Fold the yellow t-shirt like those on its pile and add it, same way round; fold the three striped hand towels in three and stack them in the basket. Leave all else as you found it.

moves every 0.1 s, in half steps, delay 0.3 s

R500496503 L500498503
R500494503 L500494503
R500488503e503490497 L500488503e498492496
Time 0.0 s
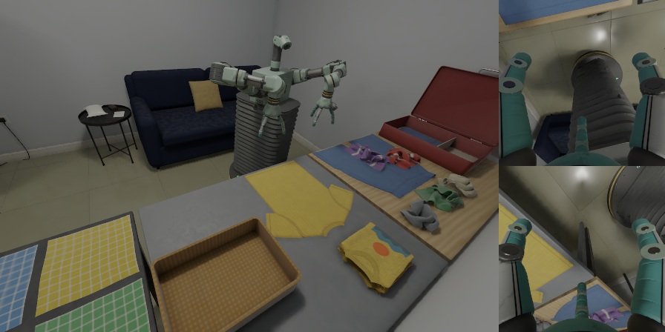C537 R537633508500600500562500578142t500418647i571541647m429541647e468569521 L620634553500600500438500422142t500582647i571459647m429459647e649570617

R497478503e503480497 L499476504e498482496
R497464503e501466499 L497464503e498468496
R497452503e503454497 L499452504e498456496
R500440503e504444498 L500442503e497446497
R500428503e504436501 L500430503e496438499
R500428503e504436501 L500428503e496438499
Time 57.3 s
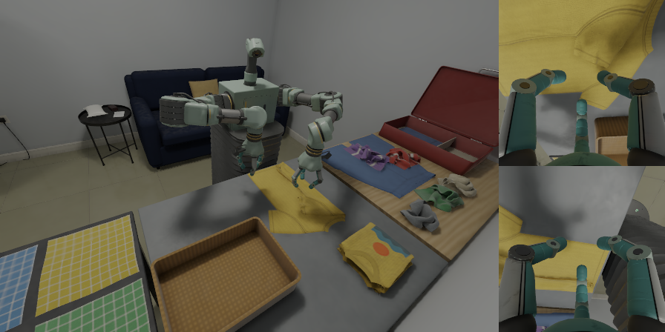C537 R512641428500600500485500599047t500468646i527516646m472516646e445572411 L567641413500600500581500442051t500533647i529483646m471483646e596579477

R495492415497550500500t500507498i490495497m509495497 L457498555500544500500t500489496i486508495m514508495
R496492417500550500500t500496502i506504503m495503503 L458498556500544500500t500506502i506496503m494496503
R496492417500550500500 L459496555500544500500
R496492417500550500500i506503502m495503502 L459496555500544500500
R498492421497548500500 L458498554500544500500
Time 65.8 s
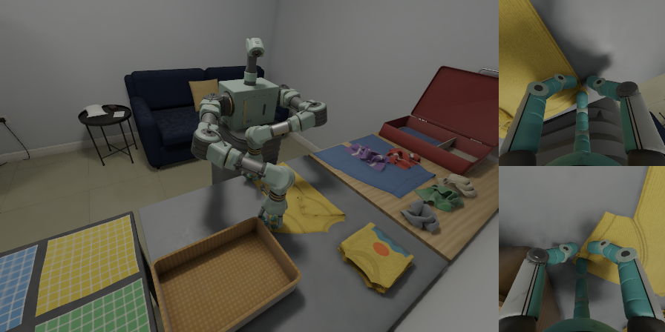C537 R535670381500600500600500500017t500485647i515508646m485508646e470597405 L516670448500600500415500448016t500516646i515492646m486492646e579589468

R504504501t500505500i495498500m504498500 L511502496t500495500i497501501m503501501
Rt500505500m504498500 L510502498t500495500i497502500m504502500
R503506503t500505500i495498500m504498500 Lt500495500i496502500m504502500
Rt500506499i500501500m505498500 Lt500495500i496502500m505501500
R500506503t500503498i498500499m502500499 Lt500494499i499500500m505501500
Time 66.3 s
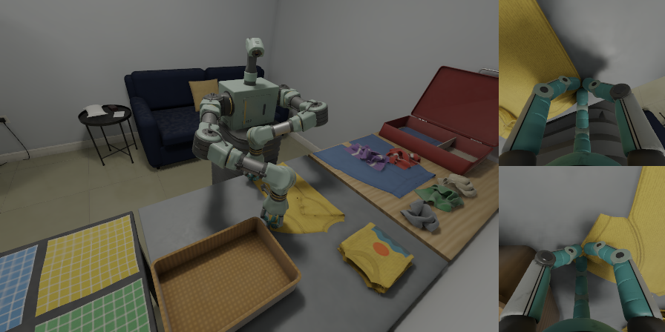C537 R536670381500600500600500500006t500492647i511505647m489505646e471597405 L517670448500600500415500448005t500510647i510495646m490495646e580589468

R500506503t500515491i483492490m516492490 Lt500498499m506501500
Rt500525483i470485478m528484478 Li500500499m506502499
Rt500532476i464481467m536479466 Lm504501499
Ri468483470m536479467 Lt500485492i485509491m515507490
Lt500475484i472516479m527514477
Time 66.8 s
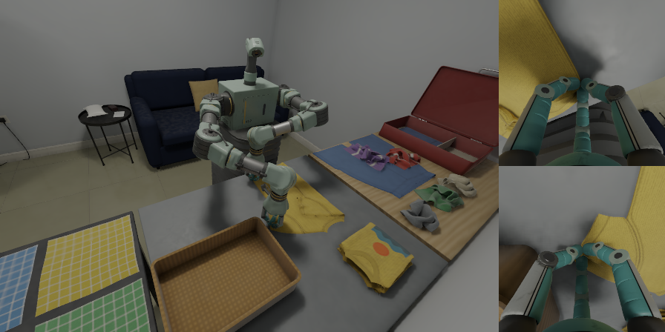C537 R536670381500600500600500499001t500494647i507503645m491506647e471597405 L517669447500600500415500448001t500508648i510494647m493498647e581589468

Lt500467476i464521467m535518465
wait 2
R502494507497500503500 L504496504497498503500t500469477
R505486507496500504500 L506490505496498507500
R506480508493500507500 L507486507492498512500
R508472509492500506500 L506482508491500513500
R508470509492500506500 L506480508491500513500
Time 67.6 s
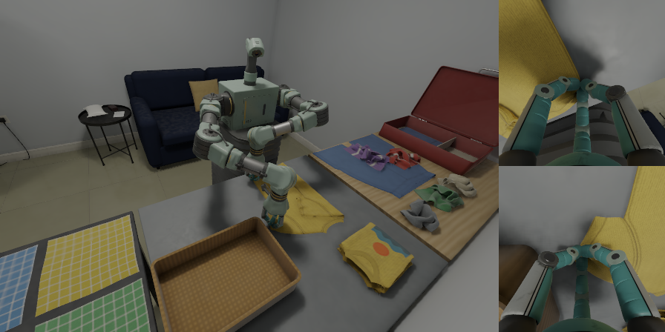C537 R536670381500600500600500499000t500494647i506501644m491506646e471597405 L518669447499600500415499448000t500506647i509494646m495498646e581589468

R508468509492500506500 L505478510491500513500
R506470508492500506500 L506478508491500513500
R507472507492500506500 L505480507491500513500
R505478507 L506486505494500510500
R503486505
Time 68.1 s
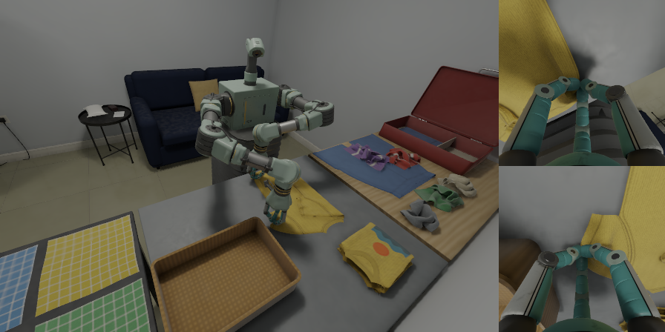C537 R537666382496600495600504499000t500494647i506501644m491506646e474593406 L519667448492600495415491447000t500506647i509494646m495498646e588589471

hold
hold
hold
hold
hold
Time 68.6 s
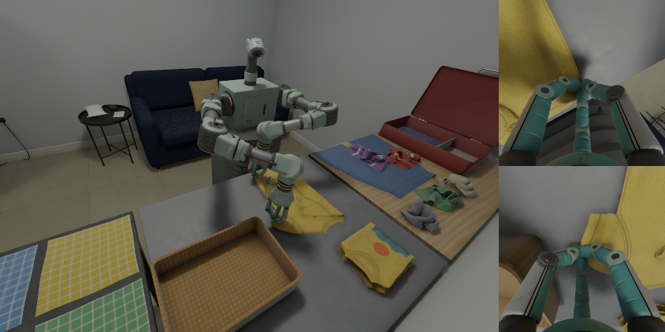C537 R538662382493599492600507499000t500494647i506501644m491506646e475591406 L519665448486599491416483448000t500506647i509494646m495498646e593589473

R509484508496500502500 L505494507496500504500
R518472513492500503500 L508490509494500510500
R525460520489500506500 L511486512490500515500
R530456521488500508500 L513484512490500518500
R530456521489500506500 L513484512490500518500
R528456520489500506500 L513484512490500518500
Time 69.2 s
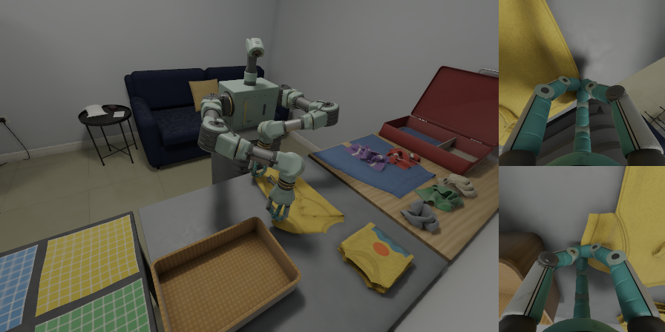C537 R539660383492599490600507499000t500494647i506501644m491506646e476590406 L520664449483598489417480448000t500506647i509494646m495498646e594590474

R528456520489500506500 L512484513490500518500
R530456521488500508500 L512486513490500518500
R536462526488500508500 L516488515490500518500
R543468530488500508500 L519490514488500519500
R549476535489500506500 L521490516488500519500
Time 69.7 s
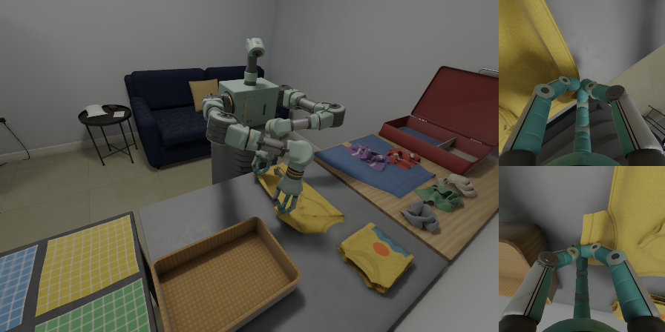C537 R545652386488598483599512498000t500494647i506501644m491506646e482583409 L522661450472594483420467450000t500506647i509494646m495498646e604593478

R553480536489500506500 L522492517487500521500
R553480536489500506500 L522492517488500519500
R553480536488498508500 L522494517487500521500
R550480537488500508500 L522494517488500519500
R550482537489500506500 L521494519487500518500
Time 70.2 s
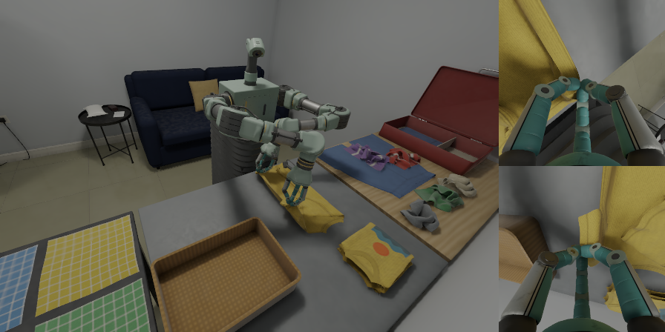C537 R553647391483596476599516497000t500494647i506501644m491506646e492579412 L525660453460589476425454453000t500506647i509494646m495498646e614598486

R552492538488500505500 L522496517487500518500
R552502535488500505500 L521500519487500518500
R552512535488498505500 L522504517490500518500
R552518535488498505500 L522506517490500518500
R550518537488498505500 L522506517490500518500
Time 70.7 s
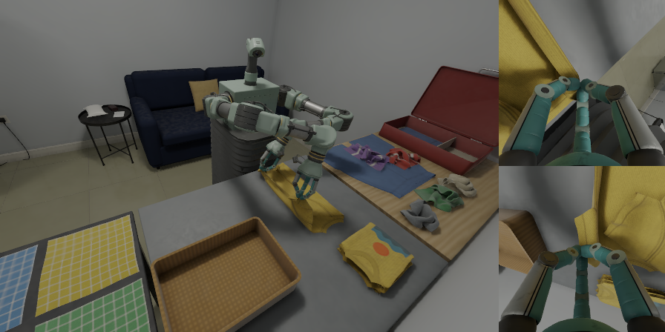C537 R563645397479593468598521496000t500494647i506501644m491506646e505576419 L529659455450581469431441457000t500506647i509494646m495498646e623605495

R550520537488500505500 L521506519490500518500
R550518537486500504500 L521506519488500516500
R549520535486500504500 L519506517490500515500
R544524531489498504500 L518508516490500515500
R539530529489498504500 L515510513491500513500
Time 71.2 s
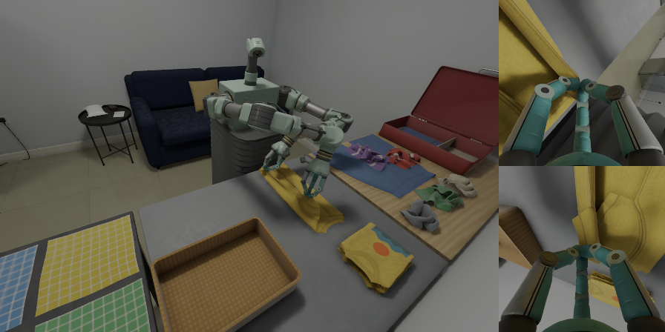C537 R573648404476589461597524495000t500494647i506501644m491506646e517578426 L534660458441572464439431462000t500506647i509494646m495498646e631613507

R533536523490500502500 L513510512492500512500
R531540522490500502500 L512512511494500510500
R530540521490500502500 L512512511494500510500
R531540522490498502500 L513514509494500510500
R531540522490498502500 L515512510492500512500
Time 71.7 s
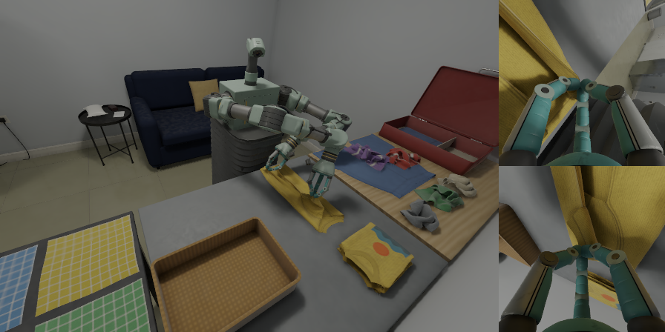C537 R582654409474585454596526493000t500494647i506501644m491506646e528583434 L537661461435564459446423466000t500506647i509494646m495498646e636620518

R528538522490498502500 L512512511494500510500
R519526517493500502500 L509508508495500509500
hold
R502504504
hold
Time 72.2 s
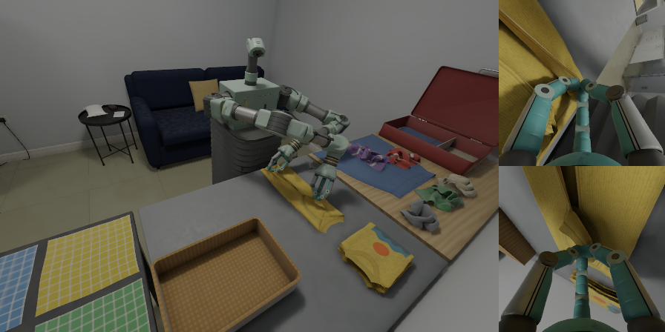C537 R588662413473582449596527492000t500494647i506501644m491506646e536591442 L540664462430557457451418470000t500506647i509494646m495498646e638624527

L496498502
hold
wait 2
R494496500 L493498502
R493498499 L492498501
hold
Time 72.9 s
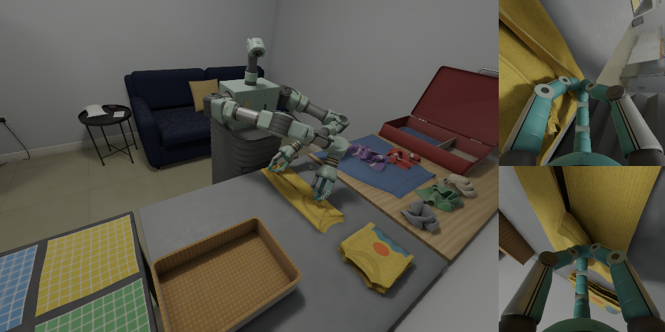C537 R589663413472581448596528492000t500494647i506501644m491506646e538594444 L541664463429556456453417470000t500506647i509494646m495498646e638625529

hold
hold
L496498502
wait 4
R491498498 L493500499
R488500495 L487502497499500501500e496500489
R485500492 L484504494e495508488
R484502491 L481506494497500503500e492510488
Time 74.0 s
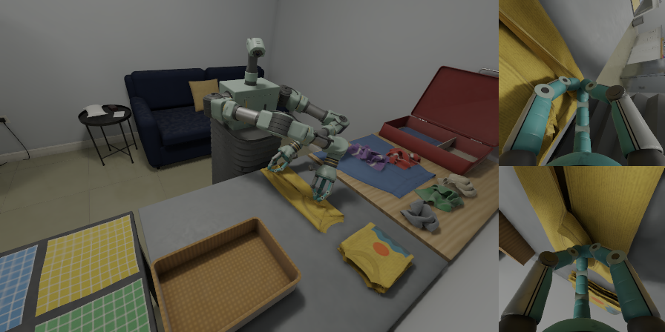C537 R589663413472581448596528492000t500494647i506501644m491506646e538594444 L540664463429556456453417470000t500506647i509494646m495498646e638625529

R481502491 L481506494e491516489
R483502493 L481504494497500503500e492514491
L486502495
hold
hold
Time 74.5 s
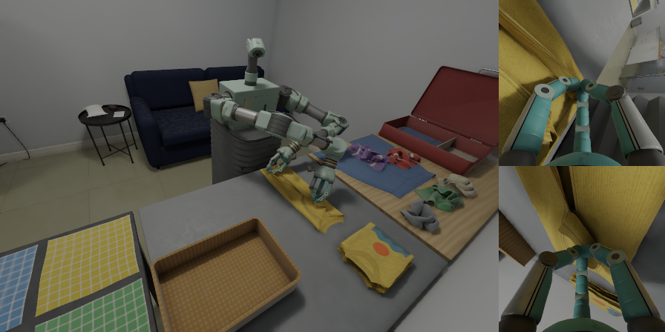C537 R587664412472581448596528492000t500494647i506501644m491506646e536593442 L538665462429554456454416471000t500506647i509494646m495498646e637627527

hold
Rt500530478i469484472m535480468 Lt500470478i466521469m534518467
Rt500519486i479490483m525485480 Lt500481486i475515480m523512479
R496496502t500495496i501503497m503498494 Lt500505496i498502495m500499495
Rt500482499i518512502m486508500 Lt500522500i515492500m482488500
Rt500476500i521515503m482511501 L499496501t500521500i518490501m479485501
R499496501t500477501i522515504m481512502 Lt500521502i520489503m478485503
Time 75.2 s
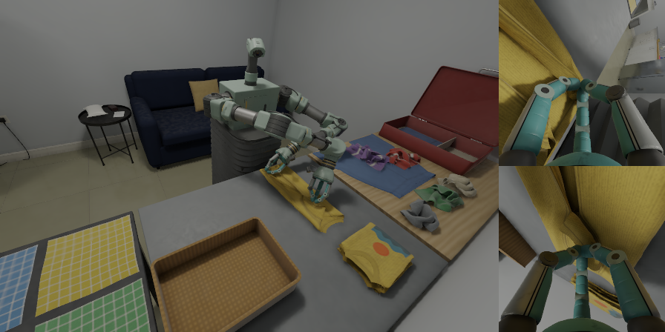C537 R586664411472581448596528492000t500494647i506501644m491506646e535593440 L537666461428553455455415472000t500506647i509494646m495498646e636628526

R499496501t500489501i510507502m490506501 Lt500508500i509495501m489493501
R499494501503500500500t500498500i505503500m497501500 L499496501i504498501m496498501
R500490503508500497500i502501501 L500490503506500490500
R500484503514500493500m501499500 L502482504513500479500m499499501
R503480503519500490500 L502476504519500469500
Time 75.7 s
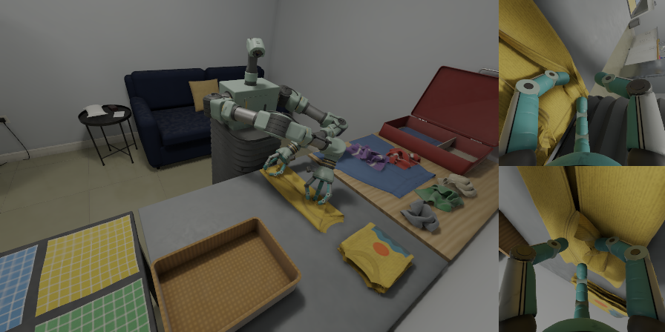C537 R586664411472581448596527492046t500468646i526515646m473516646e535593440 L537666461428553455455415472044t500530646i526485646m474485646e636628526

R501478501522500487500i499500500 L499472504520500465500i499500500
R499478501525496487500i498499499 L496474502523500462500m501500500
R493478499528492487500 L493478499524500460500
R490480499528488487500 L490480496527500457500
R487480497529488488500i499499500 L488482495527500457500
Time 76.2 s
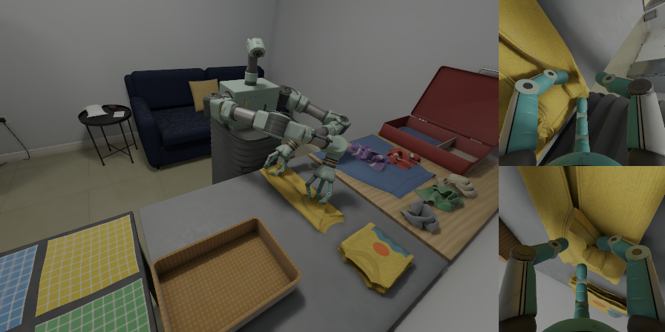C537 R587662412475586455597525494046t500470646i528516647m474515646e533591438 L538663461435565460445424466045t500530646i527485647m473484647e636621520

R487482497529488488500 L488482495526500456500
R487482494529488488500 L487482497526500456500e428400407
R488482495529486488500 L487482497526500456500e422404413
R487482497528486487500 L487484497527500457500e414406419
R487482497528486487500 L487484494527500457500
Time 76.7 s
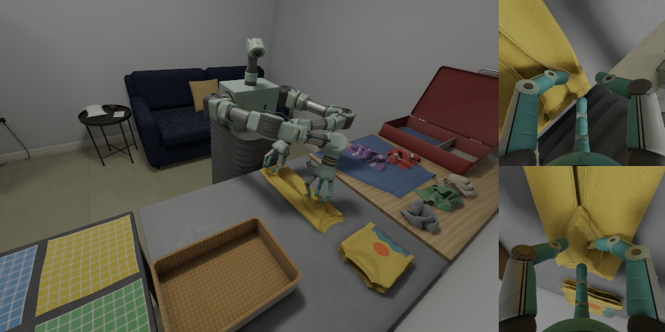C537 R586659412485594470598517503044t500470646i526515646m474515646e525589430 L537661461455585473428447455044t500530646i526485647m474485647e628604501

R486484495529488488500 L487484494527500457500
R487484494529488488500 L487484494527500457500
R488484495528488490500 L487484497524500460500
R491488498521490492500 L490488499518500471500
L494492500
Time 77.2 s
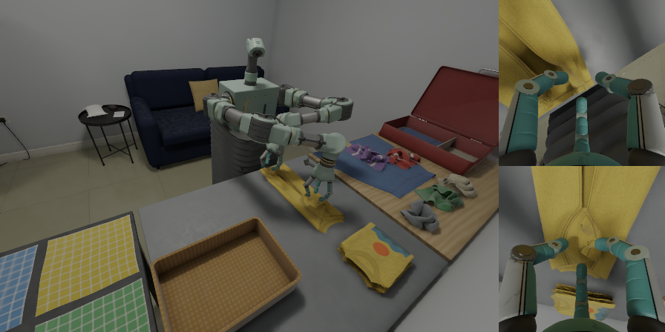C537 R584656411494599487599508514044t500470646i526515646m474515646e517589424 L536658460481598489417478449044t500530646i526485647m474485647e612586486

hold
hold
hold
hold
hold
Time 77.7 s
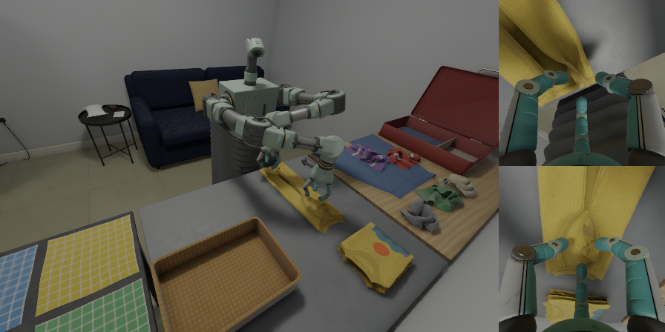C537 R583655411500600500598500521044t500470646i526515646m474515646e513590421 L535657460500600500415500447044t500530646i526485647m474485647e599578479

hold
hold
L501498501
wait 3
R496498499505512491500 L496498507504500493500
R493500499510524485500 L495500512508500485500
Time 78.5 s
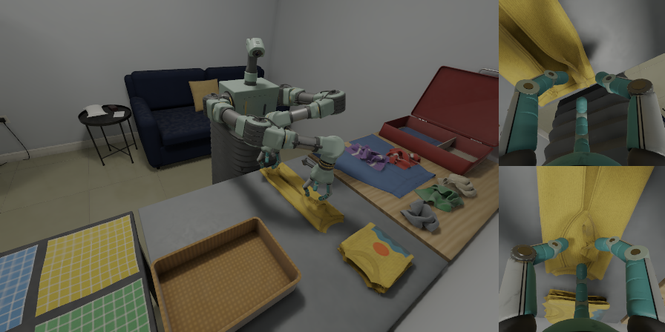C537 R583655411500600500598500521044t500470646i526515646m474515646e513590421 L535657460500600500415500447044t500530646i526485647m474485647e599578479

R490504496516534476500e451540465 L492502515512500481500
R488506495517538475500e441548464 L490502515514500478500
R487506494518540473500 L490502515514500478500
R490506494520540475500 L491502516514500478500
R491504495520540475500 L491502516513500477500
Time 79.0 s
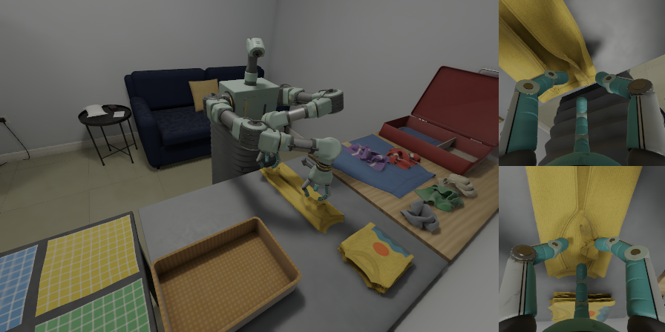C537 R583655410507600505599492509044t500470646i526515646m474515646e509592418 L535657461506600504415507447044t500530646i526485647m474485647e596576477

R490506496520538475500 L491504519513500477500
R490506496518538473500 L493504517514500475500
R490508496517538475500 L493504517514500478500
R494514498514528481500 L495512512
R499522501 L499520510505500491500
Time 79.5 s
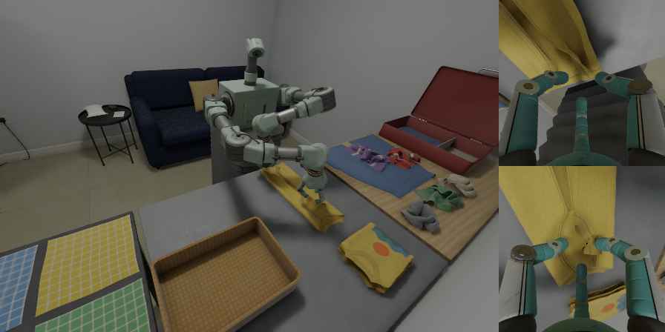C537 R581657409526596513595476482044t500470646i526515646m474515646e497602411 L533658464521597513418525449044t500530646i526485647m474485647e585574473

R502530504 L502528507
R503532505 L505530507
R502524504 L503524505
hold
hold
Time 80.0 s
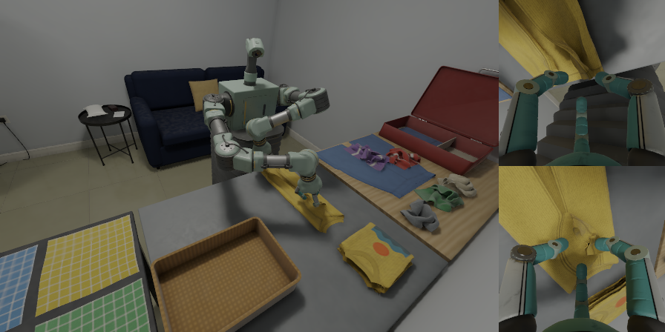C537 R581661409538591515589469466044t500470646i526515646m474515646e489610409 L533661466529594518420534450044t500530646i526485647m474485647e577575470

hold
hold
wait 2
R503496505
R504496504 L503498503
hold
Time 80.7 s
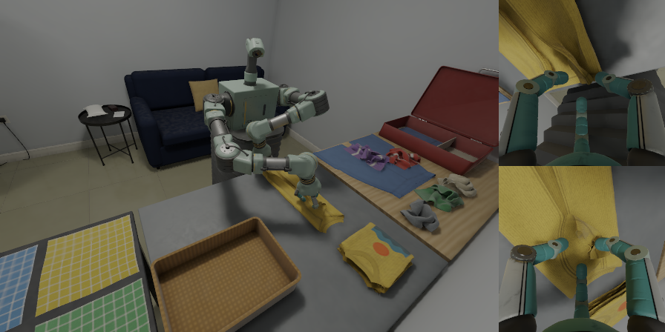C537 R581663409538591515589469466044t500470646i526515646m474515646e489612409 L533664466529594518420534451044t500530646i526485647m474485647e577577470

hold
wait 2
R508498509 L505496507
R516498515 L510496509
R522498520 L513496512
R527498521 L516498512
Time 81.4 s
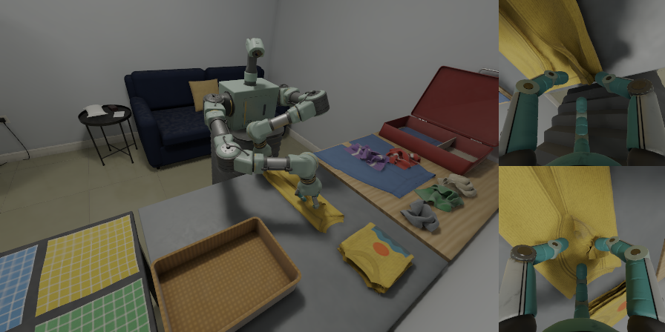C537 R581663409538591515589469466044t500470646i526515646m474515646e489612409 L534664466529594518420534451044t500530646i526485647m474485647e577577470

R525498520 L516498512
R525498520e529512512 L515498513
R525498520t500502500i496498499m504498499e528518514 L515498513
R525500523499500499500t500507498i491495497m509495497e528520514 L516498515
R524500521t500511497i486492495m514492495e531518514 L518498513
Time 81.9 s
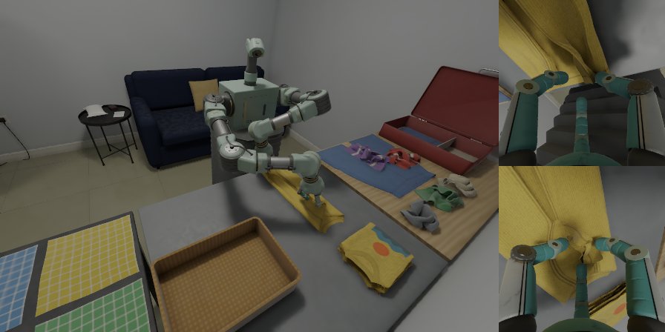C537 R585663412538591515589469466044t500470646i526515646m474515646e493612411 L536664468529594518420534450044t500530646i526485647m474485647e579577470

R525498523t500508498i491495497m509495497e529518515 L518498513
R525498520t500503500i497498500m503498500e529514515 L518500513
R525498520m499501502e531516517 L518500513
R525500520t500499501i502501502m497502502 L518500516
R525498520t500499501i502501502m498502502 L519500514
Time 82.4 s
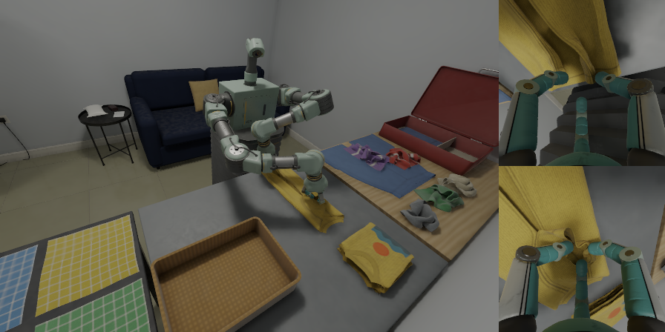C537 R590664415538591515589468466021t500479644i515509643m485509643e498615413 L539664470529594518420534451044t500530646i526485647m474485647e582576472

R524498521t500499501m498501501 L519500514
R524498521t500499501i502501501m498501501e531508517 L519500514
R525498520e529510518 L519500514
R525500520m499501501e534512519 L519500514
R525500520 L519500514
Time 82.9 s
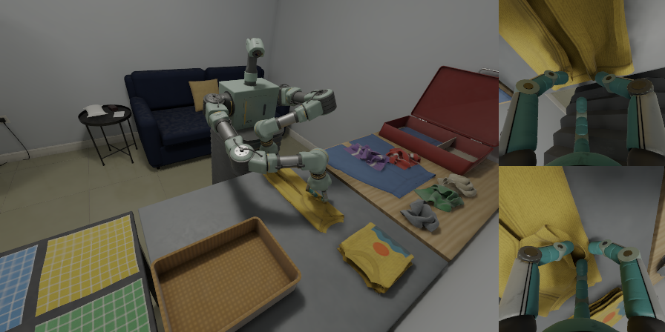C537 R595664418538591515589468466025t500478645i517510645m482510645e502617415 L542664472529594518420534450044t500530646i526485647m474485647e586576473

R524500518 L519500514
R518498516
hold
L502498504
Rt500493501i508505501m493504501
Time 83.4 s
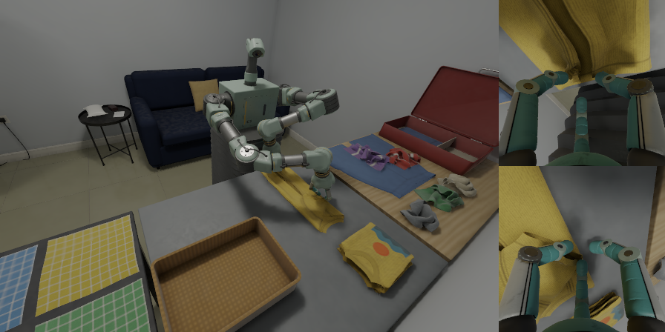C537 R600664421538591515589468466028t500477646i518510646m481511646e507618418 L546665474529594518420534451044t500530646i526485647m474485647e589576474

hold
hold
hold
hold
R497498503
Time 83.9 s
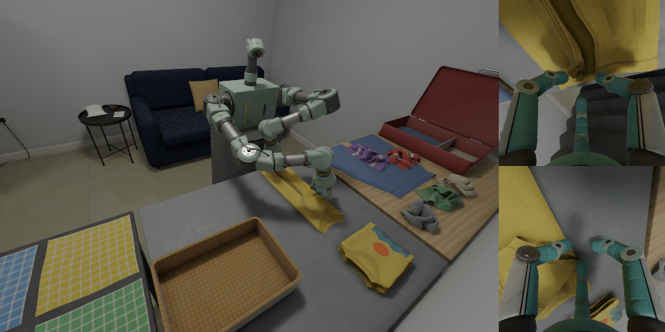C537 R601664422538591515589468466038t500473647i523513646m477514647e509618419 L547665475529594518420534450044t500530646i526485647m474485647e590576475

R496498502
L499498501
hold
hold
hold
R490490502494486500500 L503492503499496501500
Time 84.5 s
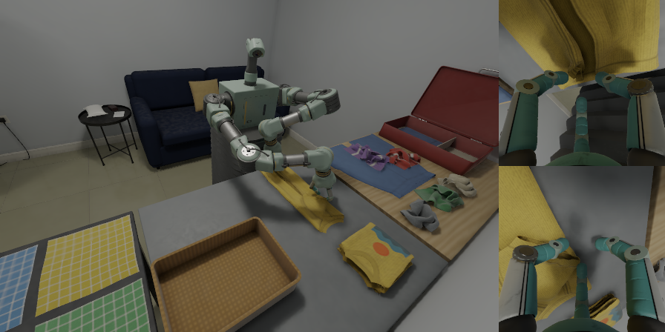C537 R601664422538591515589468466044t500470647i526515647m474515647e508618419 L547665475529594518420534451044t500530646i526485647m474485647e590576475

R482482503490472502500 L507486504497494503500
R475474502485460502500 L510482504496490504500
R472470502483456504500 L512480505493488505500
R470470503482454503500 L513480503493488505500
R469470502482452503500 L513478503492488506500
R469470502482452503500 L513478503492488506500
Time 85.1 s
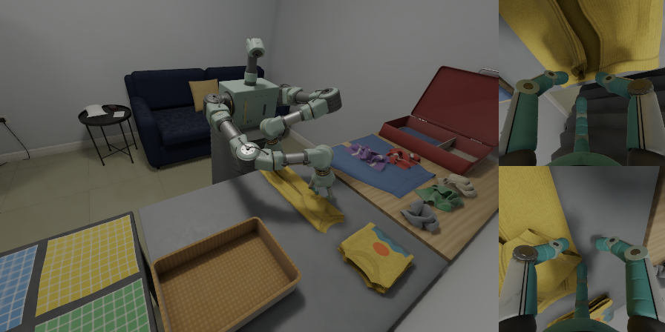C537 R599663422536592515592468477044t500470647i526515647m474515647e508616418 L548663475528594518421533448044t500530646i526485647m474485647e592575476

R469470502483452504500 L513478503493488505500
R469472502483454504500 L514480505493488505500
R469472502483454504500 L513480503493488505500
R469472502482454503500 L513480503493488505500
R469470502482452503500 L512478505493488505500
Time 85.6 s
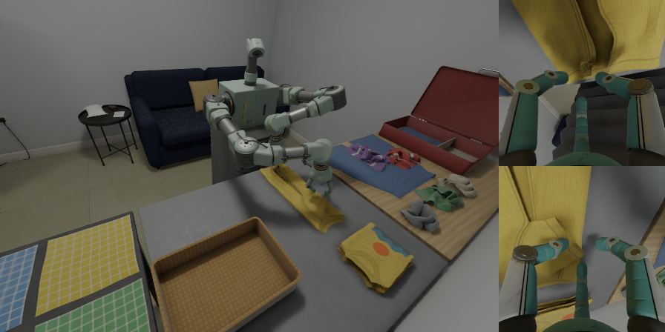C537 R593657422529595514594469513044t500470647i526515647m474515647e505609416 L550660475523596515425527440044t500530646i526485647m474485647e598573480

R469470502482452503500 L512478505493488505500
R469470502483452504500 L512480505493488505500
R469472502483454504500 L513480503492488506500
R469474505483454504500 L513480503492488506500
R464482511485452502500 L513484503493486505500
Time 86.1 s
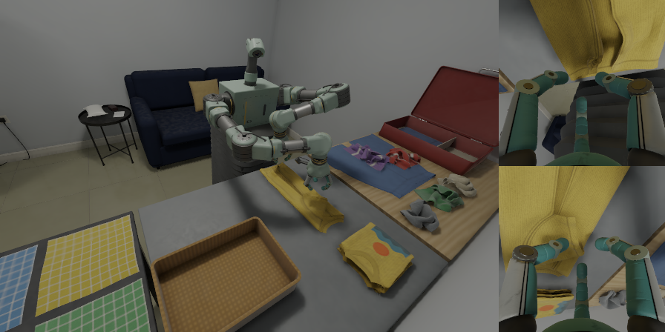C537 R587652422524597511586474545044t500470647i526515647m474515647e503602414 L553656476518598512429522433044t500530646i526485647m474485647e604571484

R457490521487450502500 L510490504496482504500
R452498527490448499500 L509496505496480504500
R449500530493448499500 L507500504496478504500
R450502533493448499500 L507500504496480504500
R450502533493450499500 L507500504496478504500
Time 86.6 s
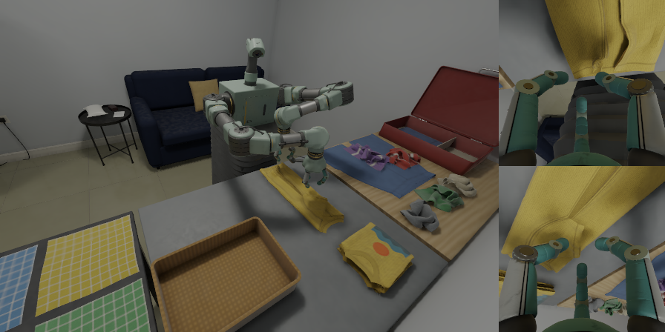C537 R580649424519598508568481571044t500470647i526515647m474515647e500596413 L555653476514599509435516426044t500530646i526485647m474485647e609570489

R450504536492450501500 L507498504496480504500
R450504533492450501500 L509498505496478504500
R448504534493448502500 L509498505496480504500
R450504533494448500500 L509500505496478504500
R450504533494448500500 L509500505495478506500
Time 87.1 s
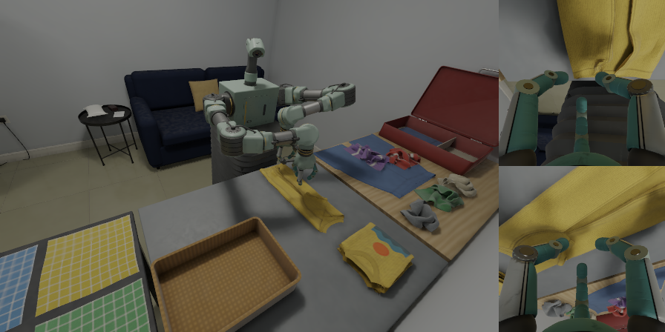C537 R571650429517598509540485591044t500470647i526515647m474515647e493595410 L557654476509599509446512417044t500530646i526485647m474485647e613573491

R450504533493448499500 L507500504495478506500
R450502533493448499500 L507500504496478504500
R448502534493448499500 L507500504496480504500
R450502533493448499500 L507498504495480503500
R450504533493448502500 L509498505495480503500
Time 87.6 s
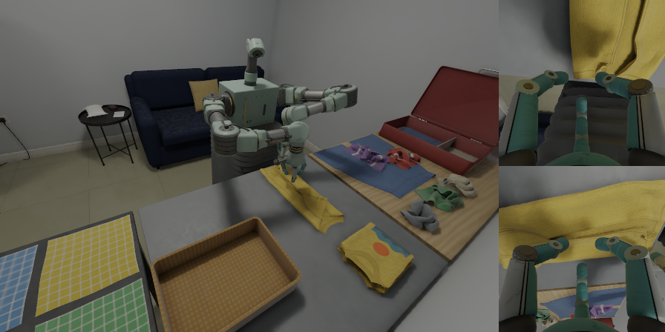C537 R561651435514599509507490599044t500470647i526515647m474515647e487594408 L558654477505600507458508410044t500530646i526485647m474485647e618575495

R450504533493450502500 L509498505495478503500
R450504533493450502500 L509500505496478504500
R448504534493450499500 L509500505496478504500
R450504533493448499500 L507500504496480504500
R450504533493448499500 L507500504496480504500
